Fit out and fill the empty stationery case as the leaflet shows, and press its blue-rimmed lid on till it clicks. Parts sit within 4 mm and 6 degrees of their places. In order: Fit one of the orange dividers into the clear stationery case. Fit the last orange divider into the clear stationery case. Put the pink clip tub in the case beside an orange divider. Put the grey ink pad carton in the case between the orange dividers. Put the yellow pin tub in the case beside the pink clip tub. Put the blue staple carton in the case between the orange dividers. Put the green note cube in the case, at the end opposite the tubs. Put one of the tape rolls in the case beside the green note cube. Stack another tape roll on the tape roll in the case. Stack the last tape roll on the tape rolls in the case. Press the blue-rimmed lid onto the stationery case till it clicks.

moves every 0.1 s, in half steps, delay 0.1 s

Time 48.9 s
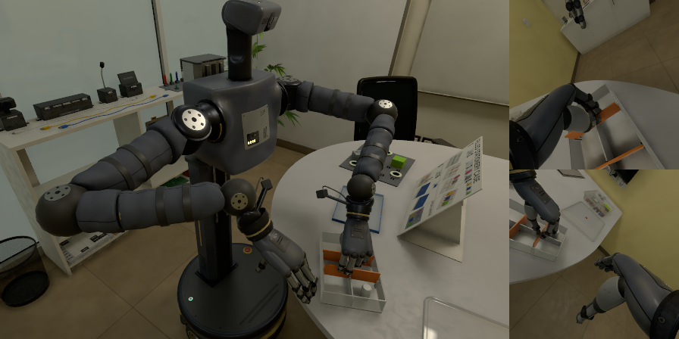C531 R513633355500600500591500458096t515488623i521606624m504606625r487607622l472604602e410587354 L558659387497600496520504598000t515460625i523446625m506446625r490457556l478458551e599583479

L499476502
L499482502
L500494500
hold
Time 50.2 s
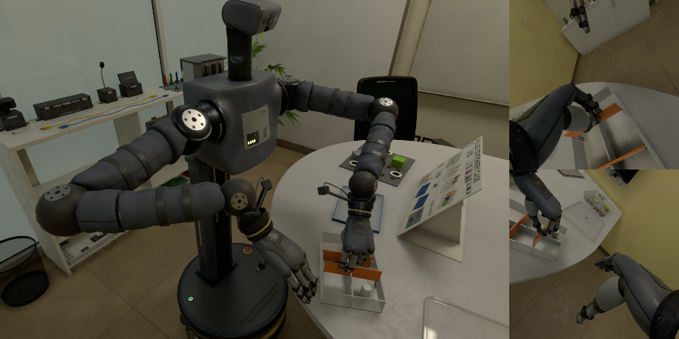C531 R513633356500600500591500458096t515488623i521606624m504606625r487607622l472604602e410587354 L558657387496600496520505598000t515460625i523446625m506446625r490457556l478458551e599582479

L499514502e499506498
L499510502
hold
hold
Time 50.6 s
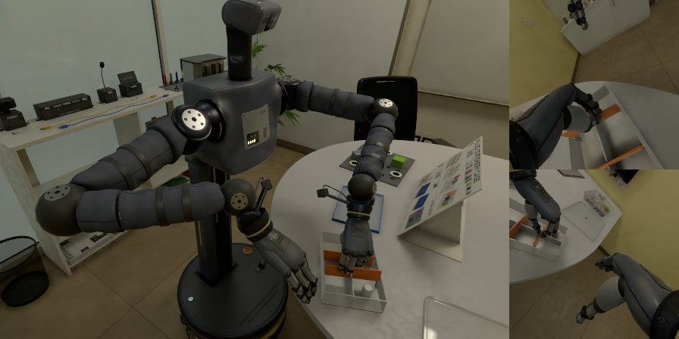C531 R513633356500600500591500458096t515488623i521606624m504606625r487607622l472604602e410587354 L558659387497600496520505598000t515460625i523446625m506446625r490457556l478458551e599583479

hold
hold
L500488500
L500476500
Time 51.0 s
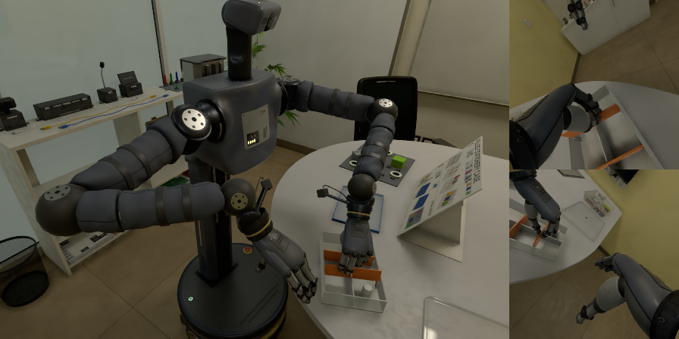C531 R513633356500600500591500458096t515488623i521606624m504606625r487607622l472604602e410587354 L558658387497600496520505598000t515460625i523446625m506446625r490457556l478458551e599582479

L500480500498500499500
hold
hold
hold
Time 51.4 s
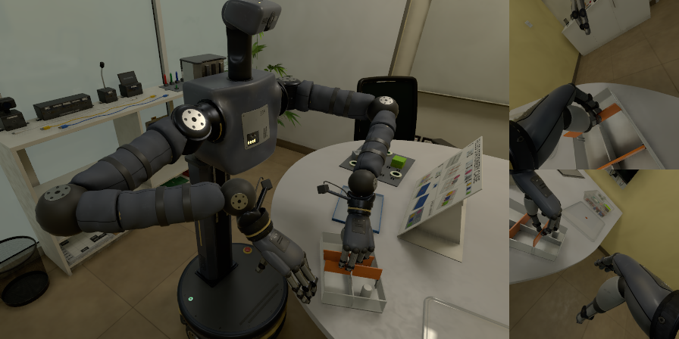C531 R513633356500600500591500458096t515488623i521606624m504606625r487607622l472604602e410587354 L558655387497600495520505598000t515460625i523446625m506446625r490457556l478458551e599581480

hold
L502500501505498506500
L504502499506498508500
L504502499505500506500
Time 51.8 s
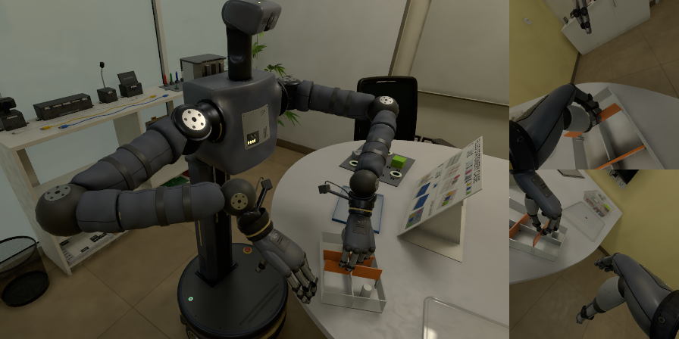C531 R513633356500600500591500458096t515488623i521606624m504606625r487607622l472604602e410587354 L558656387494600497519504598000t515460625i523446625m506446625r490457556l478458551e599581479

L502504501501500502500
L500506500
L500510500
L500514500
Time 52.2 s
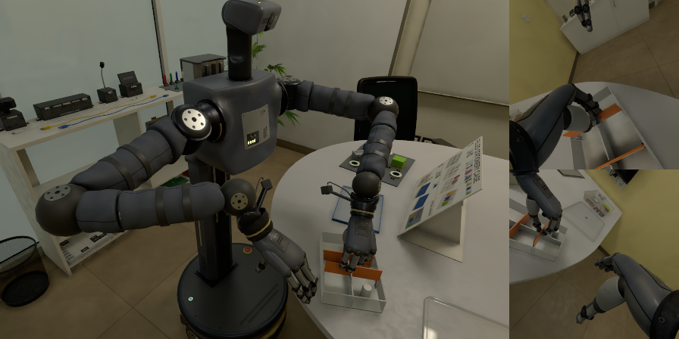C531 R513633356500600500591500458096t515488623i521606624m504606625r487607622l472604602e410587354 L558657387493600498519503598000t515460625i523446625m506446625r490457556l478458551e599581479

L500516500
hold
hold
hold
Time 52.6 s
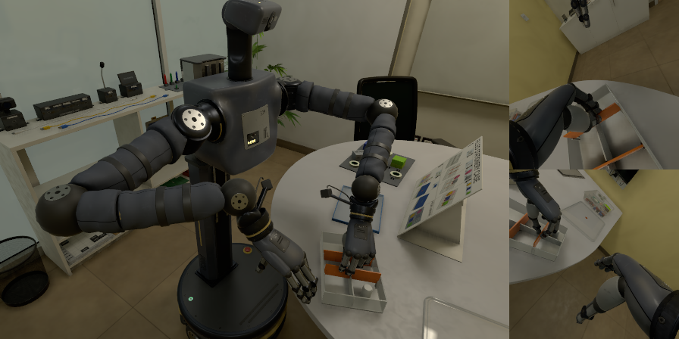C531 R513633355500600500591500458096t515488623i521606624m504606625r487607622l472604602e410587354 L559659387493600498519503598000t515460625i523446625m506446625r490457556l478458551e599583479

hold
hold
L500486500e501484498
Re500500500 L500476500
L499482502
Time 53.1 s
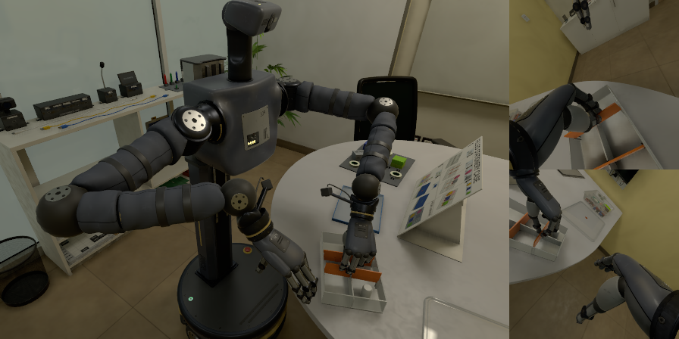C531 R513633355500600500591500458096t515488623i521606624m504606625r487607622l472604602e410587354 L558656387492600498519503598000t515460625i523446625m506446625r490457556l478458551e599580479

hold
hold
L500500500
hold
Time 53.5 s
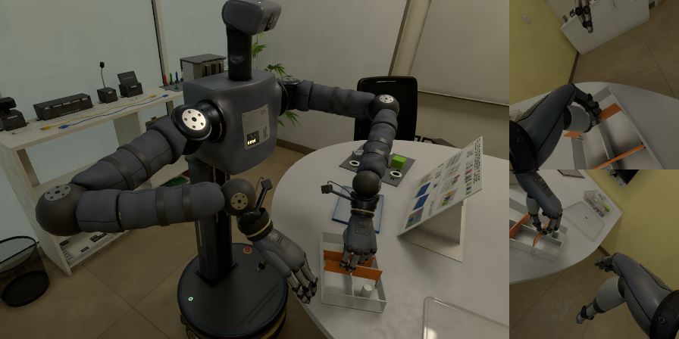C531 R513633356500600500591500458096t515488623i521606624m504606625r487607622l472604602e410587354 L559656387493600498519503598000t515460625i523446625m506446625r490457556l478458551e599579479

hold
L498500499499500498500
L498502499498498493500
L500504500
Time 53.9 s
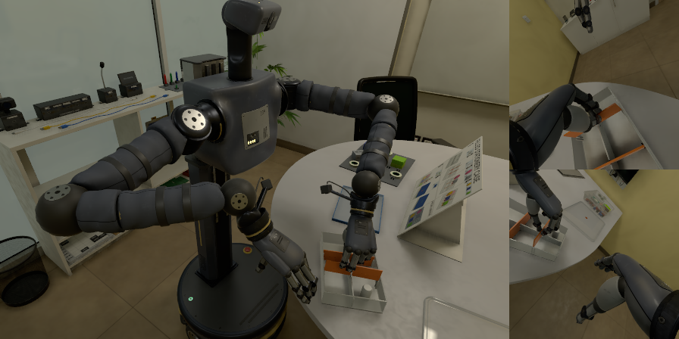C531 R513633356500600500591500458096t515488623i521606624m504606625r487607622l472604602e410587354 L558656387495600497519504598000t515460625i523446625m506446625r490457556l478458551e599580479

L500504500
L500506500
L500508500
L500510500
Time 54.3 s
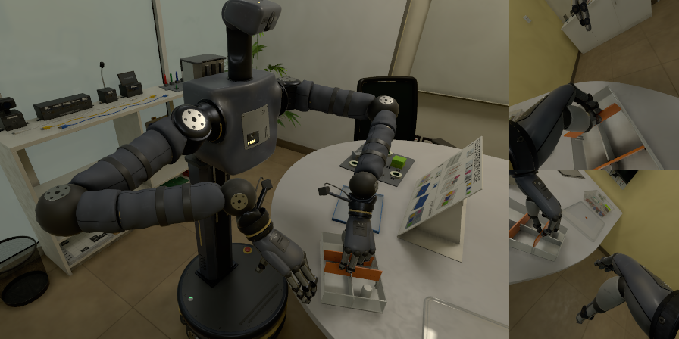C531 R513633356500600500591500458096t515488623i521606624m504606625r487607622l472604602e410587354 L558657387495600497518504598000t515460625i523446625m506446625r490457556l478458551e599581478

L500510500
hold
L499502502
hold
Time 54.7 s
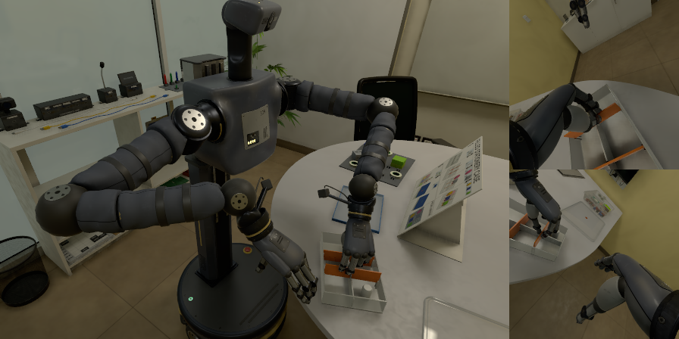C531 R513633355500600500591500458096t515488623i521606624m504606625r487607622l472604602e410587354 L558659387496600497518504598000t515460625i523446625m506446625r490457556l478458551e599582478

hold
hold
L500510500
L500520500
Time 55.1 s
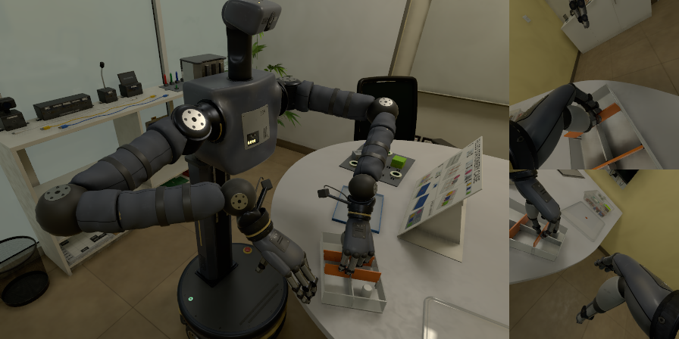C531 R513633356500600500591500458096t515488623i521606624m504606625r487607622l472604602e410587354 L558659387496600497518504598000t515460625i523446625m506446625r490457556l478458551e599582478

L500522500
L500520500
L500518500
L500512500t501491497i499505498m500504498
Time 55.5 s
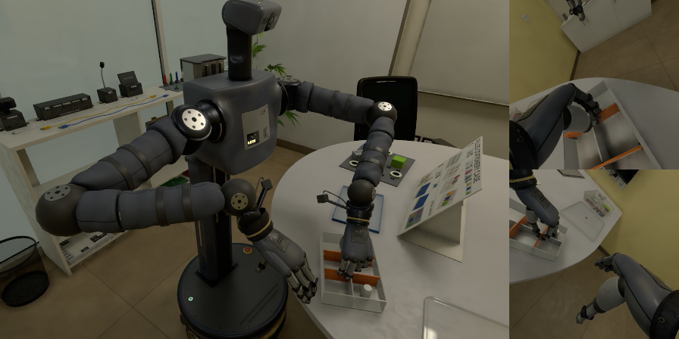C531 R513633356500600500591500458096t515488623i521606624m504606625r487607622l472604602e410587354 L558664387495600497518504598000t515460625i523446625m506446625r490457556l478458551e598585478

L500506500t500497499i500502499m500501499
L500504500t500501500i500499500m500499500
Lt500502500i500498500m500498500
Lt500503500i500496500m500496500
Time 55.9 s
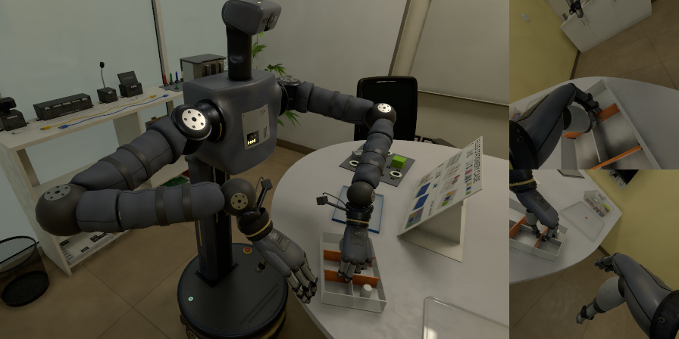C531 R513633356500600500591500458096t515488623i521606624m504606625r487607622l472604602e410587354 L558665387496600497518504598002t515462625i524445625m506445625r490457556l478458551e598586478

Lt500504500i500496500m500495500
Lt500506499i500495500m500495500r500500503l501502502
Lr500501504l501503503
Lt500503500i500498501r500502507l500501504
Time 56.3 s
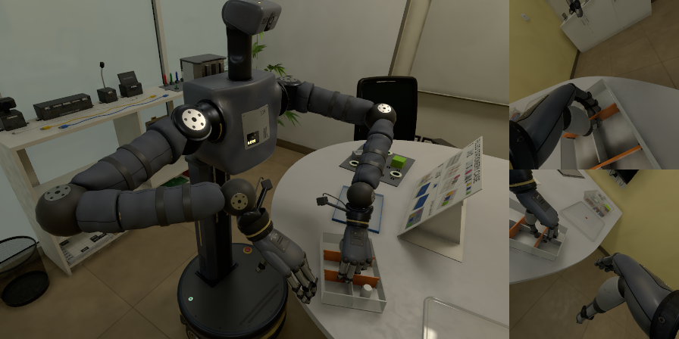C531 R513633356500600500591500458096t515488623i521606624m504606625r487607622l472604602e410587354 L558665387496600497518504598011t515466624i523440625m506440625r490458558l478460552e598586478

Ll500501503
L500488500r499499503
L500468500r500500502l500500502
L502456501r500500502l501500502
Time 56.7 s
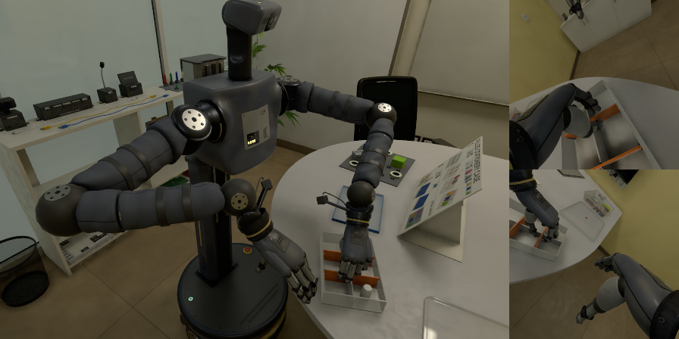C531 R513633355500600500591500458096t515488623i521606624m504606625r487607622l472604602e410587354 L558662387496600497518504598015t515468625i524439626m506439625r490459564l478461556e599584478

L499456502500498500500r500501502
L499468502l501500502
L500486500500500500500
hold
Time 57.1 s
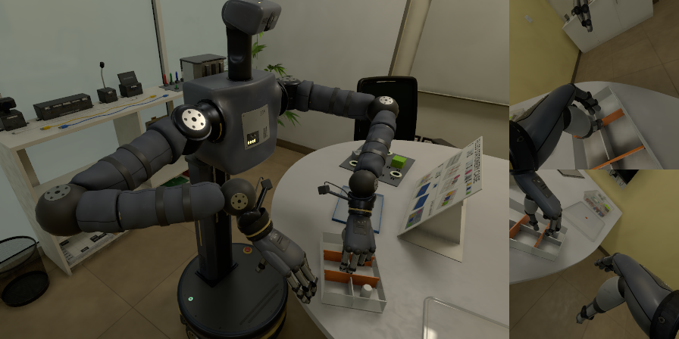C531 R513633356500600500591500458096t515488623i521606624m504606625r487607622l472604602e410587354 L558655387496600497518504598015t515468625i524439626m506439625r490460566l479461559e599581479

Ll500500501
hold
Lt500501500i500497500m500501500
Lt500511502i500485503m499509492
